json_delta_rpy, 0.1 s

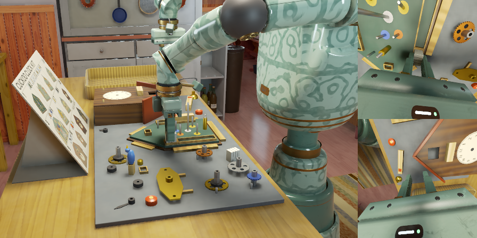R 400 -255 176, 1 0 -100, 100 10 1, 30. L 461 77 49, 0 -1 -100, 2 100 -1, 19. Base. Camera 641 1027 475, -20 -91 -36, -98 21 -1

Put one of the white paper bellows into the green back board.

{"left": {"position": {"x": 0.0, "y": 0.1, "z": 0.7}, "grip": 0.15}}
